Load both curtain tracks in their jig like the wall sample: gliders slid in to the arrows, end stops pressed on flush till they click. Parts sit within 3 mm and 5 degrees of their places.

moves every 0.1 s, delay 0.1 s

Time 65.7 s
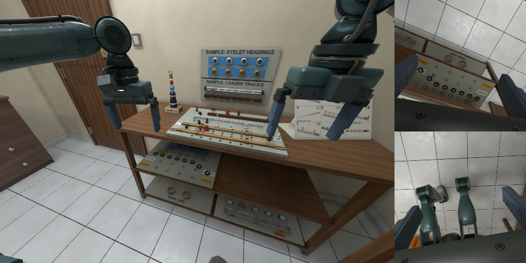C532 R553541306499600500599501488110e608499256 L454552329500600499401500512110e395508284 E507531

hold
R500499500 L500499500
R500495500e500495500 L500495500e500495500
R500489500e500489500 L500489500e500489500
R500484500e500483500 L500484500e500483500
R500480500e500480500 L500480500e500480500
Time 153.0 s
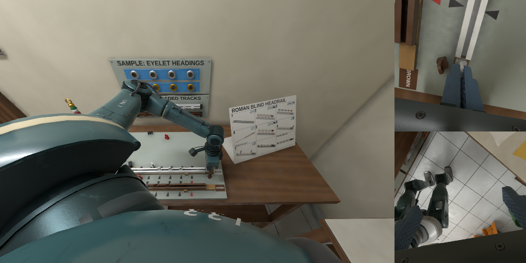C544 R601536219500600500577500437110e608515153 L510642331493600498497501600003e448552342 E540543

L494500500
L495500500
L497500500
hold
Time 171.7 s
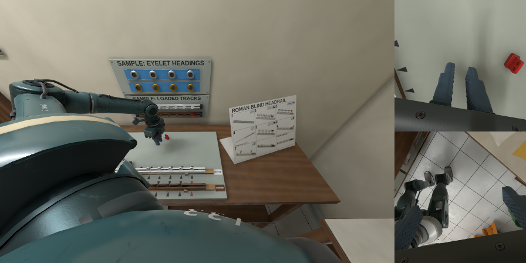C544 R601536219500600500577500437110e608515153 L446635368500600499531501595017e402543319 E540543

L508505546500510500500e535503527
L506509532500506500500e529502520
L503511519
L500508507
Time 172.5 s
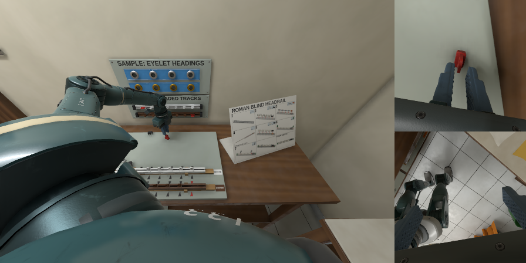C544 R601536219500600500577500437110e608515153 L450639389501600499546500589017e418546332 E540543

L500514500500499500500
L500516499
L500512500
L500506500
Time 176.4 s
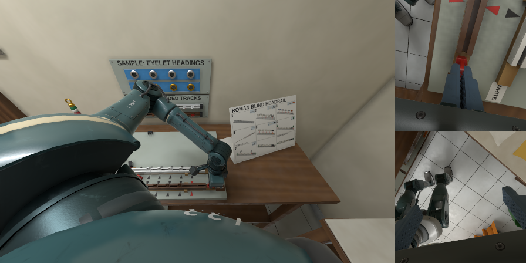C543 R601535220500600500577500437110e608515153 L513642311494600500497500600003e456553342 E540543

hold
hold
L498501500
L496501500
L493500500
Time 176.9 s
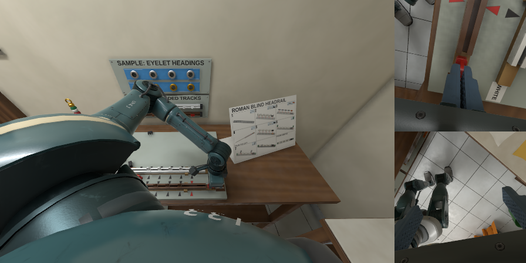C544 R601535219500600500577500437110e608515153 L512642311494600500497500600003e455553342 E540543

L492500500
L493500500
L494500500
L496500500
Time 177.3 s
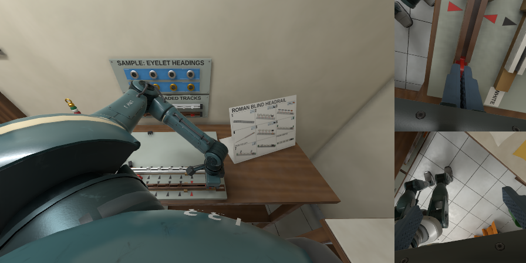C544 R601535219500600500577500437110e608515153 L509641311494600500497500600003e453553342 E540543

hold
hold
L498500500
L494500500500500499500
L488500500
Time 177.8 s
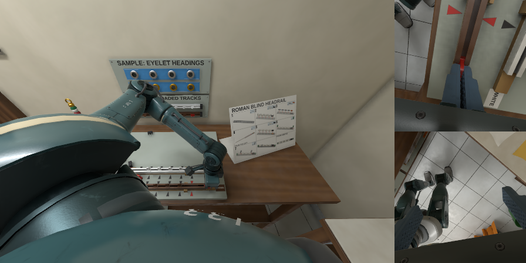C544 R601535219500600500577500437110e608515153 L508641311494600500497500600003e451553342 E540543

L479501500500500498500
L472501500500500497500
L469501500501500497500
L472500500501500498500
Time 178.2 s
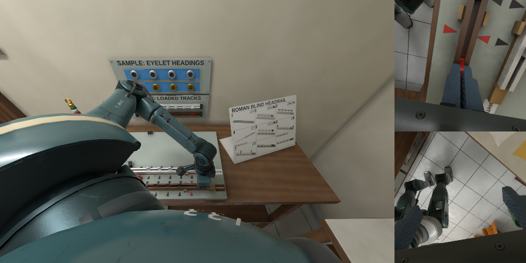C544 R601535219500600500577500437110e608515153 L500642311497600500497500600003e442552341 E540543

L479500499500500499500
L487500499
L494500500
L498500500
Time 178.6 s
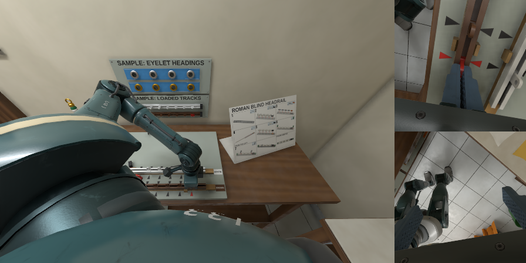C544 R601535219500600500577500437110e608515153 L491642310499600500497500600003e431551337 E540543

hold
hold
L500500500500500500511
hold
hold
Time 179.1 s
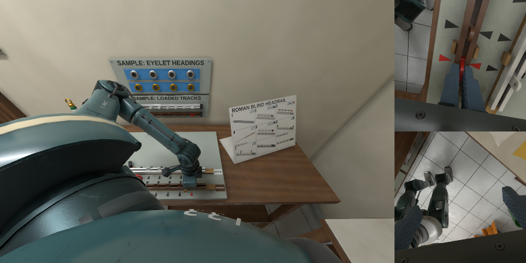C544 R601535219500600500577500437110e608515153 L491642310499600500497500600014e431551337 E540543

hold
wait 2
L499491501
L495483503500501500503
L480483509500506500500e471485489
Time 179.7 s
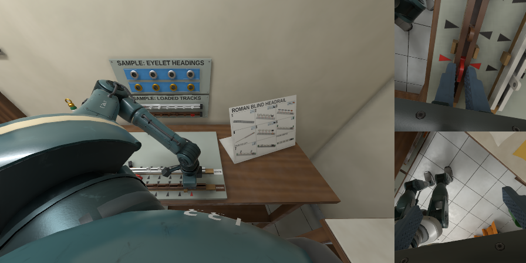C544 R601535219500600500577500437110e608515153 L490639311499600500497500600014e428550337 E540543

L464488516500511500500
L456494517500519500500
L454498516500526500500
L454500512500530501500
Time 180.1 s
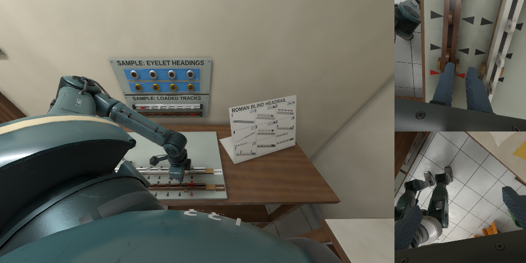C544 R601535219500600500577500437110e608515153 L476635316500600500518500598017e407545324 E540543

L454500509500532501500
L453500505500532501500
L453500503500532500500e467489454
L453500501500532500500
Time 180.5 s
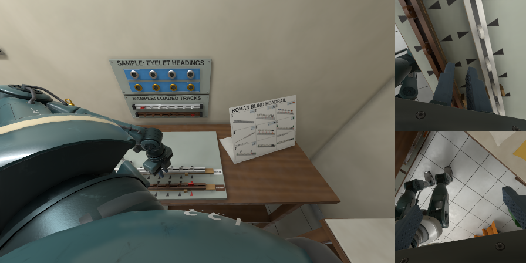C544 R601535219500600500577500437110e608515153 L456635320500600500559500581017e390542304 E540543

L453500500500532500500
L452501499500532501500
L452501498500530501500e488483462
L454502497501524500500
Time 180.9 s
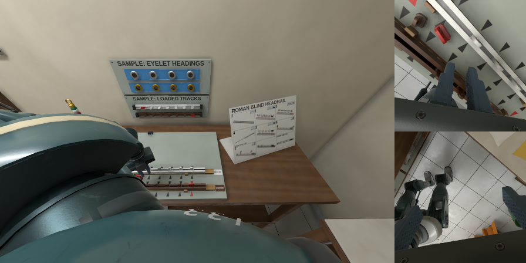C544 R601536219500600500577500437110e608515153 L436635319500600499589500546017e383535286 E540543

L459505497500517500500
L471509498500509500500
L484511499500504500500
L493507500
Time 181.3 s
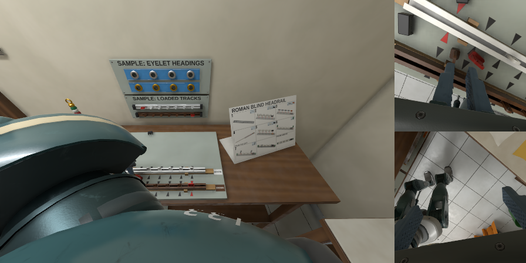C544 R601536219500600500577500437110e608515153 L421638318501600500596499527017e383530280 E540543

hold
hold
hold
hold
L501507500
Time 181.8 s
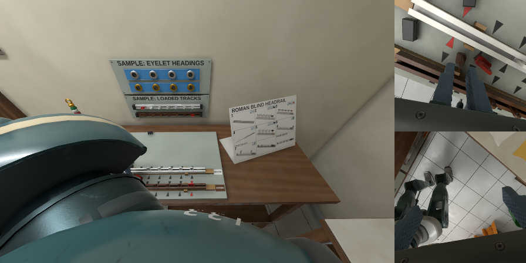C544 R601536219500600500577500437110e608515153 L420639318501600500597499526017e383530281 E540543

L501514499
L500515499
L500511500e501506507
L500506500e500505502
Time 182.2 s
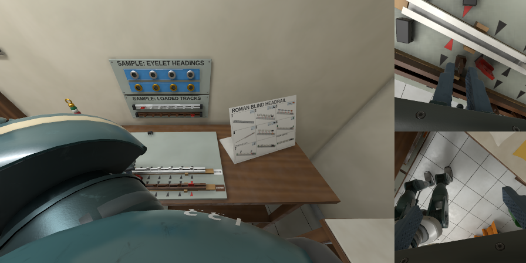C544 R601536219500600500577500437110e608515153 L420644318501600500597499526017e383533285 E540543

hold
hold
L500500500500500500483
L500500500
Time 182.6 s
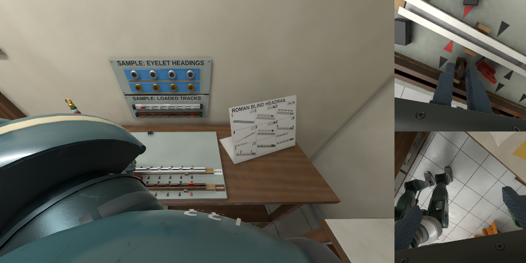C544 R601535219500600500577500437110e608515153 L420645318501600500597499526017e383533285 E540543

hold
hold
hold
hold
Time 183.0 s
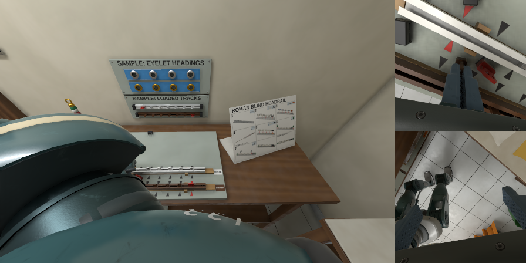C544 R601535219500600500577500437110e608515153 L420645318501600500597499526003e383533285 E540543

L500489500
L499477500500499500500
L492469496500491500500e496485470
L484469494500482500500e496485462
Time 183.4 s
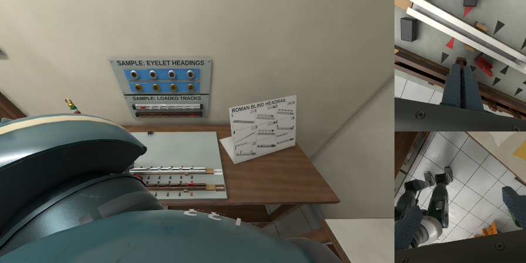C544 R601536219500600500577500437110e608515153 L419637317500600500595500531003e382529278 E540543

L479479492500474499500e498489464
L478491492499469498500e499495471
L479498493499466497500e499498475
L479500493499465497500e501494484
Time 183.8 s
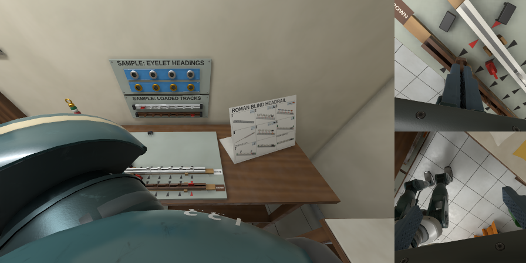C544 R601535219500600500577500437110e608515153 L410631314503600500573498568003e382526264 E540543

L479501492499465498500e503487493
L478501492498466498500e504483500
L479502493498466498500e504483504
L479506493498467499500e503488506
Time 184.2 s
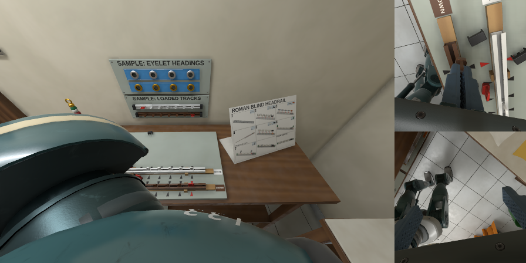C544 R601536219500600500577500437110e608515153 L401631311506600500530498595003e383520263 E540543

L481515493498471500500e500500507
L483522494498478500500e498510509
L490523497499488499500
L497519499500496500500
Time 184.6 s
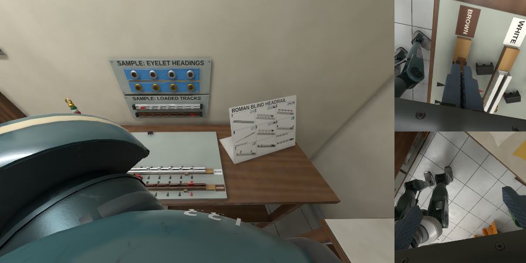C544 R601535219500600500577500437110e608515153 L394639308507600500498500600003e383522267 E540543

L500511500
hold
hold
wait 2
L502501500
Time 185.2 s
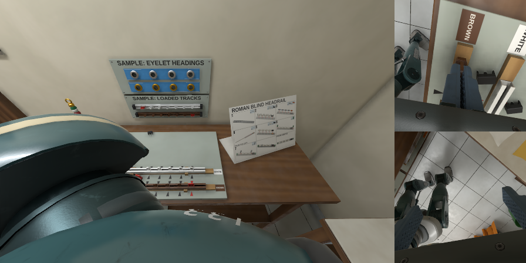C544 R601535219500600500577500437110e608515153 L394641308507600500497500600003e382523268 E540543

L504500500
L507500500
L507500500
L506500500
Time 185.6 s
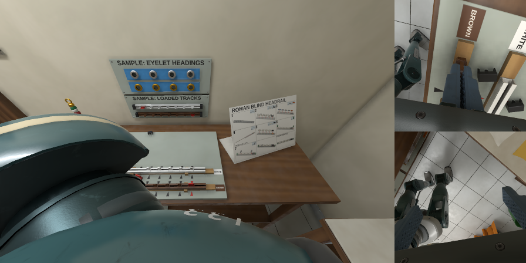C544 R601535219500600500577500437110e608515153 L396641308506600500497500600003e382523269 E540543

L505500500
hold
L502500500
hold
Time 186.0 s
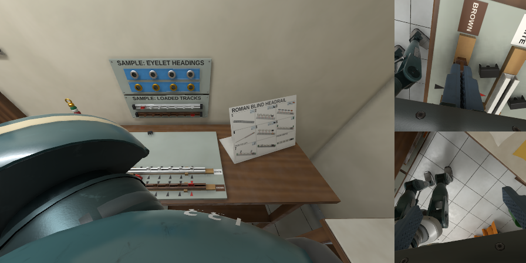C544 R601535219500600500577500437110e608515153 L398641308507600500497500600003e382523270 E540543

hold
L506500501
L514500501500500501500
L524500500500500503500e500504508
L533500500500500504500e498508506
